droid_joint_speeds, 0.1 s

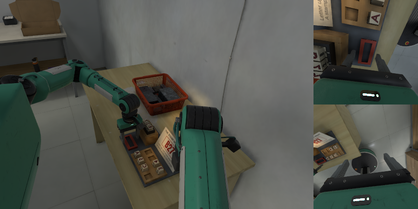R joints 99 35 -83 103 -80 100 -110, 552 -125 295, 0 0 -100, 0 -100 0, 110. L joints 57 65 -72 121 73 -87 -22, 460 311 44, -1 -1 -100, -98 -22 1, 64. Torso joints 567. Camera 374 -409 780, 23 78 -59, 97 -24 5

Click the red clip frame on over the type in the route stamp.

[0.00, 0.00, 0.00, 0.00, 0.00, 0.00, 0.00, 0.00, -0.05, -0.01, -0.02, -0.03, -0.06, 0.05, -0.01, 0.42, 0.000]
